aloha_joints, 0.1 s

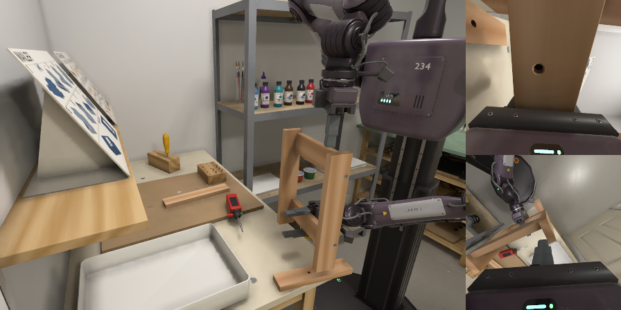R joints 131 5 -117 85 -71 42 30, 492 2 391, 0 0 -100, 67 74 0, 0. L joints 21 9 -92 71 64 -5 -57, 482 -102 109, 92 -39 4, -5 -1 100, 59. Torso joints 819. Base. Camera 1003 311 574, -57 -74 -36, -79 61 -1
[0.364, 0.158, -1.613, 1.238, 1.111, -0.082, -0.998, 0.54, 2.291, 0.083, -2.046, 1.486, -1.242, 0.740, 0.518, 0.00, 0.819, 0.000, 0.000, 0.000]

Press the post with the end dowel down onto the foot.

[0.358, 0.097, -1.602, 1.180, 1.096, -0.084, -1.003, 0.45, 2.289, 0.082, -2.045, 1.486, -1.243, 0.739, 0.519, 0.00, 0.819, 0.000, 0.000, 0.000]
